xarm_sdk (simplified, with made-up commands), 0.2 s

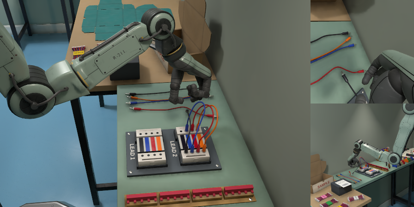R 580 142 73, -7 -35 -94, 92 34 -19, 14, tips 22 31 128, 23 77 131, 8 52 89, -13 49 80. Base. Camera 416 -525 633, 8 77 -64, 100 -9 1
arm.set_servo_cartesian([579.8, 142.3, 73.4, -168.5, 17.2, 113.7])
arm.set_gripper_position(106)
arm.move_thumb(21.7, 31.2, 128.4)
arm.move_index(23.4, 76.9, 130.5)
arm.move_middle(8.3, 52.4, 89.0)
arm.move_ring(-13.4, 48.6, 79.6)
base.move(0.0, 0.0, 0.0)

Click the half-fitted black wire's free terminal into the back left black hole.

arm.set_servo_cartesian([580.5, 145.8, 69.6, -170.7, 17.4, 107.4])
arm.set_gripper_position(71)
arm.move_thumb(21.9, 35.1, 128.5)
arm.move_index(23.3, 74.7, 130.5)
arm.move_middle(8.3, 52.4, 89.1)
arm.move_ring(-13.3, 48.6, 79.7)
base.move(-0.2, 0.0, 0.0)
